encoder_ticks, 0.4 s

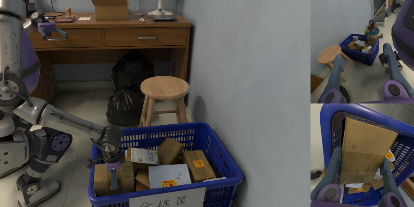R joints -32 30 37 66 61 -67 -14, 115 -616 343, 14 19 -97, 65 73 23, 96. L joints 8 19 -17 122 89 -82 129, 335 35 736, -14 -95 -29, -99 13 4, 100. Torso joints 13. Camera -276 -1123 998, 69 54 -49, 62 -78 1
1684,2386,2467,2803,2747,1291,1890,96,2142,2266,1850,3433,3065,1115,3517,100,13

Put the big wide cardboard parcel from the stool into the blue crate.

1761,2385,2434,2662,2745,1351,1811,90,2141,2266,1850,3433,3065,1115,3516,100,14
